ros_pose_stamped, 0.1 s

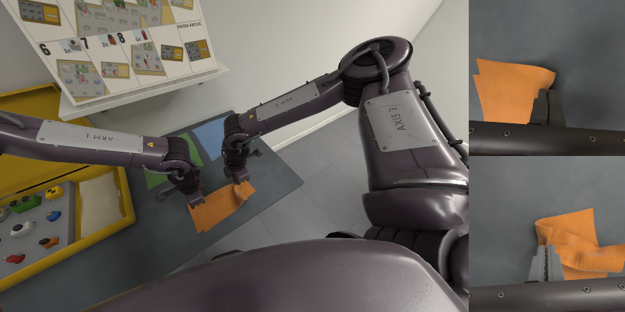R 430 -109 25, 0 0 -100, -97 -25 0, 2. L 387 56 25, 0 0 -100, 97 25 0, 2. Base. Head -15 52. Camera 129 -20 597, 59 -16 -79, -26 -97 0
right_pose: {position: {x: 0.4297, y: -0.1091, z: 0.0249}, orientation: {x: 0.789, y: -0.614, z: -0.001, w: 0.002}}
right_gripper: {position: 0.0022}
left_pose: {position: {x: 0.3873, y: 0.0563, z: 0.0255}, orientation: {x: 0.614, y: 0.789, z: 0.000, w: 0.001}}
left_gripper: {position: 0.0021}
base: {forward: 0.0000, left: 0.0000, turn_left: 0.000}
head: {pan: -0.263, tilt: 0.906}

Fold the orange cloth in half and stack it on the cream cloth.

right_pose: {position: {x: 0.4329, y: -0.1087, z: 0.0212}, orientation: {x: 0.789, y: -0.614, z: 0.000, w: 0.001}}
right_gripper: {position: 0.0030}
left_pose: {position: {x: 0.3907, y: 0.0576, z: 0.0218}, orientation: {x: 0.614, y: 0.789, z: 0.000, w: 0.001}}
left_gripper: {position: 0.0027}
head: {pan: -0.261, tilt: 0.907}
